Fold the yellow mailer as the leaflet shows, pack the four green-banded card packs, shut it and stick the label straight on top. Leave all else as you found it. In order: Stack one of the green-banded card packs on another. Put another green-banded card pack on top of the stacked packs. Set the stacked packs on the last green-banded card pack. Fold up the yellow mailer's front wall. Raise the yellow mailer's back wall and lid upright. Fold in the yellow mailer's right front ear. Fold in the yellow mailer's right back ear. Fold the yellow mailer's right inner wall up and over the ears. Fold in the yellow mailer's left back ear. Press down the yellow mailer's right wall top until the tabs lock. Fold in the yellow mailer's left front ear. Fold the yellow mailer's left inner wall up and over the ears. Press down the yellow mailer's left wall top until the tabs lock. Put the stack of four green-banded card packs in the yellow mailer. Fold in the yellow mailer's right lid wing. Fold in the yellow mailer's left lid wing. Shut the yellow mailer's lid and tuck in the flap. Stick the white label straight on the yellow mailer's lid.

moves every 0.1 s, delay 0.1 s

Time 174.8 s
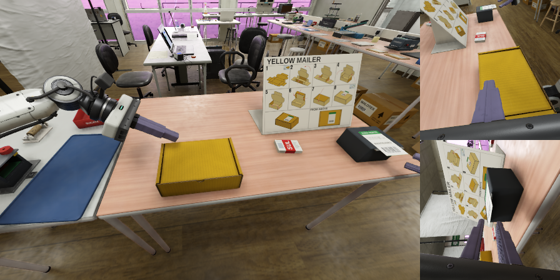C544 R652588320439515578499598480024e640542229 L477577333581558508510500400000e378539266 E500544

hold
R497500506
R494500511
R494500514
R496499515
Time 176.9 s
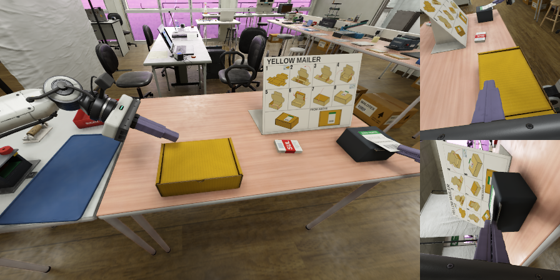C544 R649584331439516577500598480000e639545232 L477577333581558508510500401000e378539266 E500544

R499465509
R499469509
R500476508
R500487504
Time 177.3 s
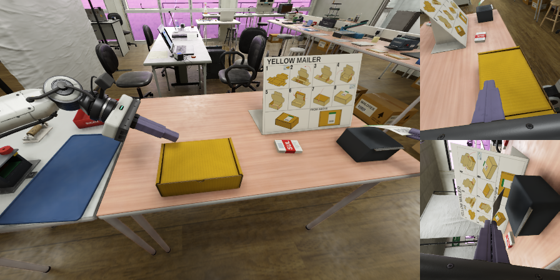C544 R649571334439516577500598480000e640540230 L477577333581558508510500401000e378539267 E500544

R500496501
hold
hold
R500499500 L500498500
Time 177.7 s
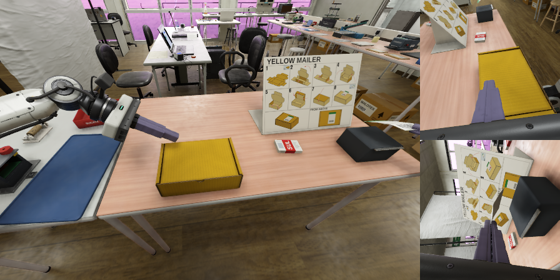C544 R649568335439515577499598480000e640539230 L477577333581558508510500400000e378539266 E500544

R500493500e500492500 L500492500e500491500
R500485500e500483500 L500484500e500482500
R500478500e500478500 L500478500e500478500
R500474500e500477499 L500475500e500478500
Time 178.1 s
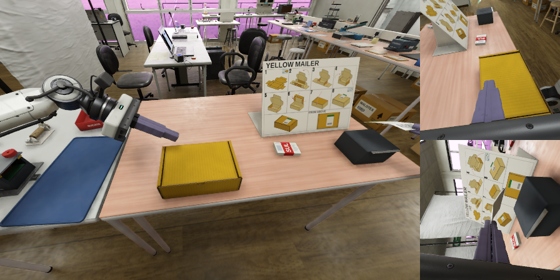C544 R649568335439515578499598480000e640540230 L477577333581558508510500400000e378540267 E500544

R500475500e500477499 L500475500e500478500
R500478500e500478500 L500477500e500478500
R500479500e500478500 L500478500e500478500
R500478500e500478500 L500479500e500478500
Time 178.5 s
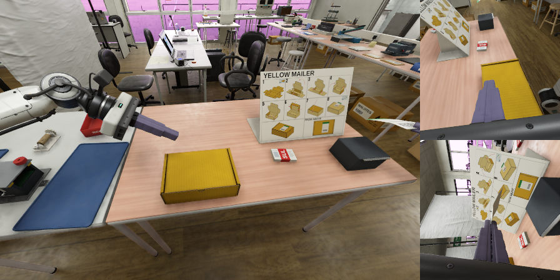C544 R649567335439515577499598480000e640540230 L477576333581558508510500400000e378540267 E500544

R500479500e500479500 L500480500e500478500
R500482500e500480500 L500482500e500480500
R500488500e500484502 L500487500e500484500
Le500491500
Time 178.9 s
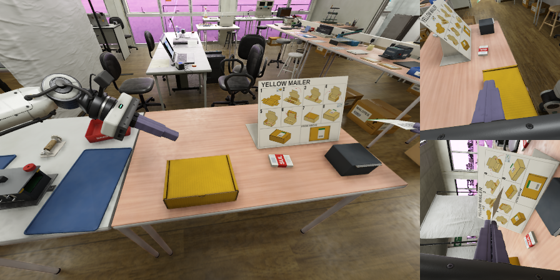C544 R649568335439515578499598480000e640540230 L477577333581558508510500401000e378539267 E500544

hold
hold
hold
hold
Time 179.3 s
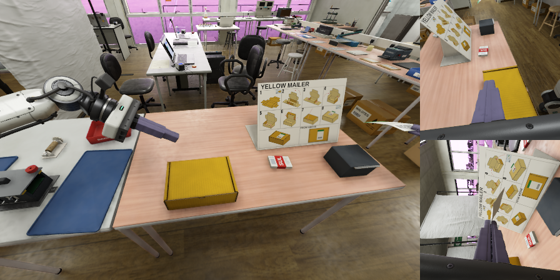C544 R649569335439515577499598480000e640539230 L477578332581558508510500400000e378538266 E500544

R487501499 L500515500500499500500
R472504497 L500531500
R459507495 L499541500
R452508493500500499500 L499544501500499499500
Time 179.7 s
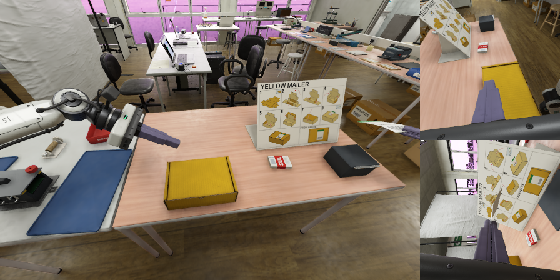C544 R641570334439515578499598480000e640535226 L477586332581558509511500401000e378541266 E500544

R449509493 L500540500500498500500
R448509493 L499530500
R447509493500499500500 L499516500
R447509493
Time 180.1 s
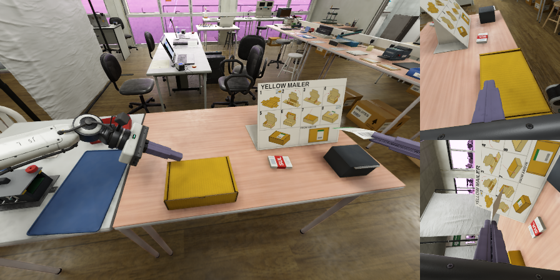C544 R618574331439516578500598480000e639525218 L477602333581557510512500401000e379548266 E500544

R448509493
R449509493500499500500
R448509493
R448509493
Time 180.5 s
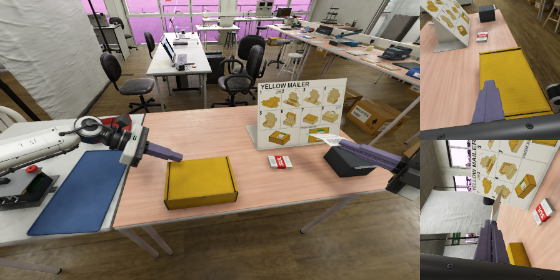C544 R595579328439516578501598480000e639523215 L477602333581558510512500401000e379548266 E500544

R448509493499499499500
R448509493
R449509493500499500500
R449509494
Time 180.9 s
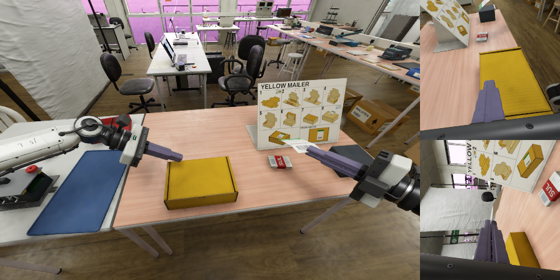C544 R572583325438517577501598479000e640527216 L477602333581558510512500401000e379548266 E500544

R449508494
R450508493500499499500
R450509493
R449510494
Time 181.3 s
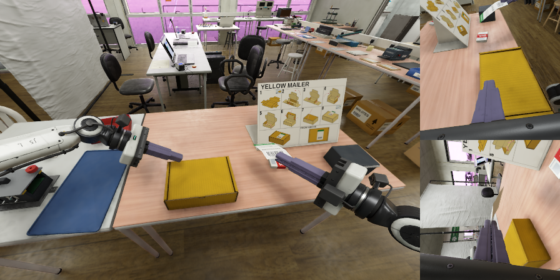C544 R550586322437517576501598480000e640536225 L477602333581558510513500401000e379548266 E500544

R450510494
R450510494
R450510494500500499500e481535545
R449510493
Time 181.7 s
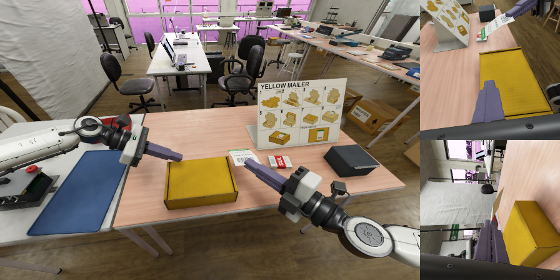C544 R527590319437517576501598479000e637551241 L477602333581558510513500401000e379548266 E500544

R449512494
R451515494499499499500e462528548
R459515494e463515545
R469514496e468508536
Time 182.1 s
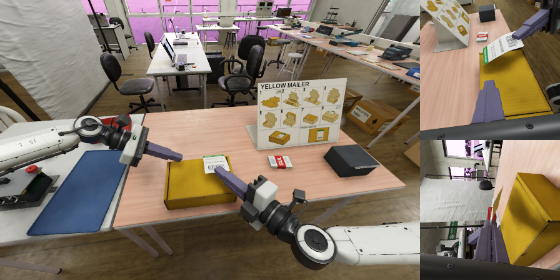C544 R505596316437518576503598479000e623566262 L477602333581558510513500401000e379548266 E500544

R483509497500500500500e480505520
R495503499e493501507
hold
hold
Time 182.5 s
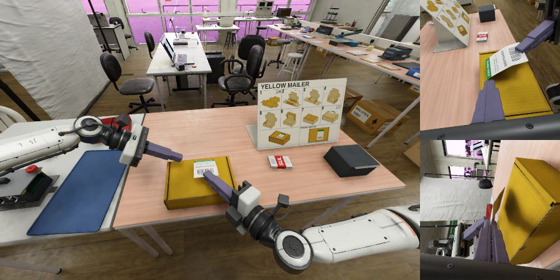C544 R499599315437518576503598479000e614569272 L477602333581558510513500401000e379548266 E500544

L500500500
hold
R500504500 L506501500
R500513500 L517502501
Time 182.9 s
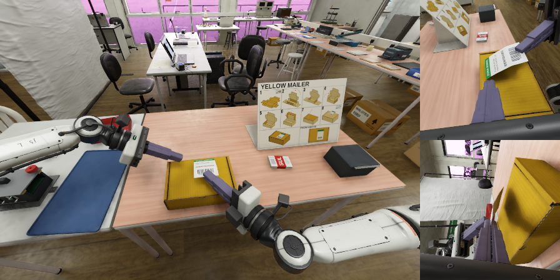C544 R499599315437518576503598479000e614569272 L477602333581558510513500401000e379548266 E500544

R500520499500499500500 L529503501
R501519497 L537504501e516500520
R501516496 L537508501e518500521
R500515496 L532515501
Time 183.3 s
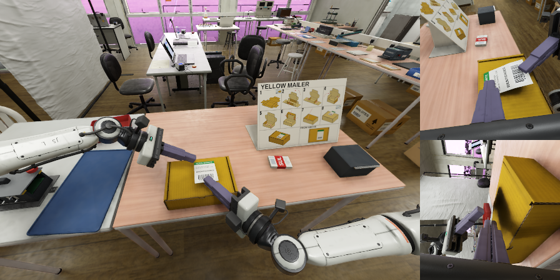C544 R499607314436518575503598479000e613572270 L491604333581558510512500401000e383549272 E500544

R500511497 L522519501
R500505498 L510520501
R500500499 L502516500
R500497500 L499507500
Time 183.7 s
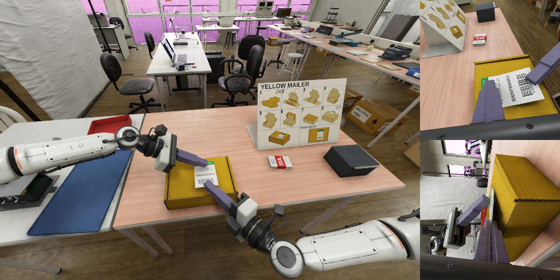C544 R499611313437518575503598479000e612574269 L499612333581558510512500401000e390552278 E500544

R500496500500500500513
hold
L499504499
hold
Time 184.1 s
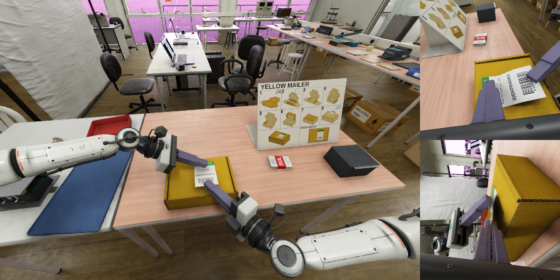C544 R499610314437518575503598479000e613574269 L499612334582557511513501401000e390553278 E500544

hold
hold
R505498497500497500500 L498504504
R514495488500490500500 L497503513
